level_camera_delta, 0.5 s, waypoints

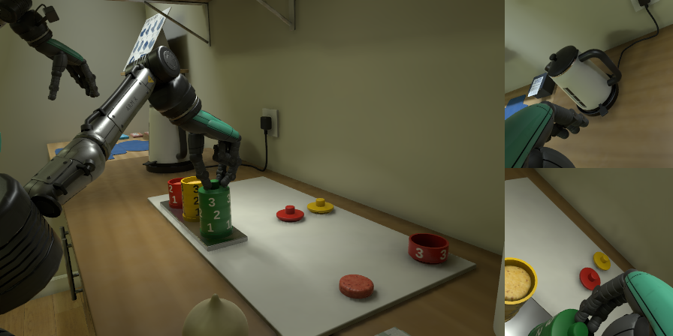R -74 185 662, 1 100 0, 78 -1 62, 16, tips 15 30 125, 25 61 126, 6 61 125, -10 42 56, -22 42 51. L -445 33 966, 0 100 0, -51 0 -86, 96, tips 15 12 123, 21 -106 124, 4 -106 125, -13 -107 122, -28 -104 102. Base. Camera 305, -1 24 97, 100 4 0

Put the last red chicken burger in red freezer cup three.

R578501430500524501539t500479500i499522500m500523500r500498505l501498506 L500500500 B500500500
